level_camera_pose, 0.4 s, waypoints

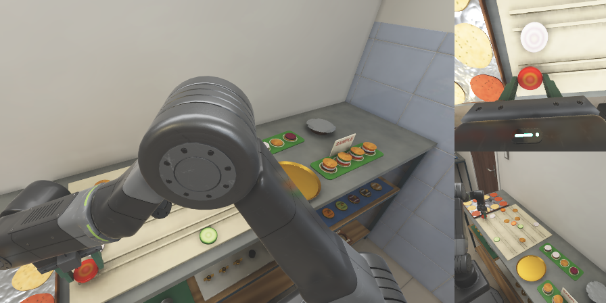R -315 551 260, 0 100 0, 87 0 49, 53. Base. Camera 601, 2 60 80, 100 -3 0
R421638315500600500587500549053 B500500500

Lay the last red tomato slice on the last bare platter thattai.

R446631342500600500587500549052
